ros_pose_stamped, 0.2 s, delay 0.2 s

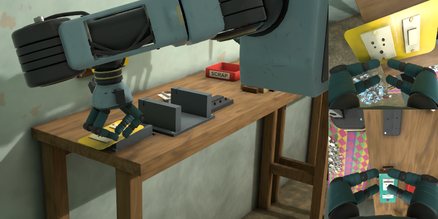R 394 -432 144, 0 0 -100, 100 0 0, 14, tips 19 -15 109, 19 15 109, -19 15 109, -19 -15 110. L 400 155 32, -10 -4 -99, -29 -95 7, 12, tips 19 15 109, 19 -13 109, -19 -13 108, -19 13 109. Base. Camera -313 898 434, 59 -75 -31, -79 -62 0
right_pose: {position: {x: 0.3937, y: -0.4323, z: 0.1440}, orientation: {x: 0.707, y: 0.708, z: -0.001, w: 0.001}}
right_gripper: {position: 0.0138}
right_thumb: {thumb_x: 0.0186, thumb_y: -0.0150, thumb_z: 0.1093}
right_index: {index_x: 0.0186, index_y: 0.0149, index_z: 0.1093}
right_middle: {middle_x: -0.0186, middle_y: 0.0151, middle_z: 0.1092}
right_ring: {ring_x: -0.0186, ring_y: -0.0154, ring_z: 0.1095}
left_pose: {position: {x: 0.4003, y: 0.1546, z: 0.0320}, orientation: {x: 0.987, y: -0.150, z: -0.049, w: 0.027}}
left_gripper: {position: 0.0117}
left_thumb: {thumb_x: 0.0186, thumb_y: 0.0145, thumb_z: 0.1095}
left_index: {index_x: 0.0186, index_y: -0.0134, index_z: 0.1088}
left_middle: {middle_x: -0.0186, middle_y: -0.0134, middle_z: 0.1085}
left_ring: {ring_x: -0.0186, ring_y: 0.0132, ring_z: 0.1086}
base: {forward: 0.0000, left: 0.0000, turn_left: 0.000}

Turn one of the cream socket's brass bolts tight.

right_pose: {position: {x: 0.3936, y: -0.4322, z: 0.1440}, orientation: {x: 0.707, y: 0.708, z: -0.001, w: 0.001}}
right_gripper: {position: 0.0134}
right_thumb: {thumb_x: 0.0186, thumb_y: -0.0150, thumb_z: 0.1092}
right_index: {index_x: 0.0186, index_y: 0.0150, index_z: 0.1092}
right_middle: {middle_x: -0.0186, middle_y: 0.0156, middle_z: 0.1094}
right_ring: {ring_x: -0.0186, ring_y: -0.0154, ring_z: 0.1096}
left_pose: {position: {x: 0.4015, y: 0.1451, z: 0.0327}, orientation: {x: 0.996, y: 0.047, z: -0.060, w: 0.040}}
left_gripper: {position: 0.0125}
left_thumb: {thumb_x: 0.0186, thumb_y: 0.0148, thumb_z: 0.1094}
left_index: {index_x: 0.0186, index_y: -0.0136, index_z: 0.1088}
left_middle: {middle_x: -0.0186, middle_y: -0.0139, middle_z: 0.1085}
left_ring: {ring_x: -0.0186, ring_y: 0.0137, ring_z: 0.1086}
